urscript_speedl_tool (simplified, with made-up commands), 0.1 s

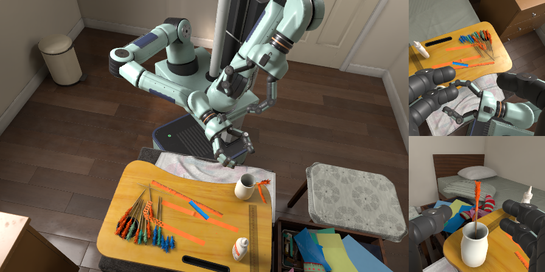R 212 871 578, 63 19 -75, -77 0 -64, 73, tips 0 -48 176, 15 47 178, -15 47 178. L 153 582 576, -45 82 -34, -81 -22 54, 54, tips 0 39 163, 15 -38 165, -15 -38 165. Camera 1325, 7 79 60, 100 -9 0

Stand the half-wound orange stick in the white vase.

right: speedl(in_tool([0.037, 0.002, -0.117, 0.00, 0.00, 0.00]), a=5)
right: rq_move(128)
right: set_thumb([0.000, 0.000, 0.000])
right: set_index([0.000, 0.000, 0.000])
right: set_middle([0.000, 0.000, 0.000])
left: speedl(in_tool([0.000, 0.000, 0.000, 0.00, 0.00, 0.00]), a=5)
left: rq_move(164)
left: set_thumb([0.000, 0.000, 0.000])
left: set_index([0.000, 0.000, 0.000])
left: set_middle([0.000, 0.000, 0.000])
